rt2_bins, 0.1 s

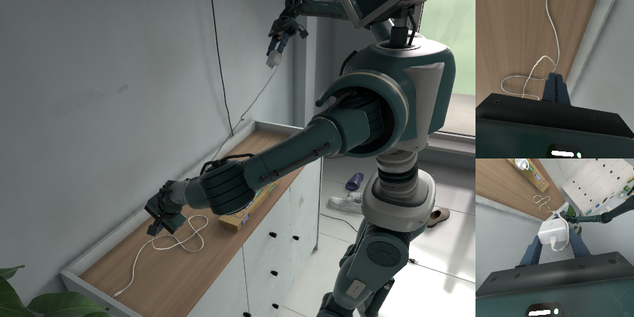R 478 -244 512, -1 78 -62, -88 29 38, 51. L 562 394 134, 56 -2 -83, 83 1 56, 2. Base. Camera -104 895 809, 49 -71 -50, -84 -53 -8

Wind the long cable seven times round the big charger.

0 128 127 129 128 128 128 226 128 128 128 128 128 128 255 128 128 128
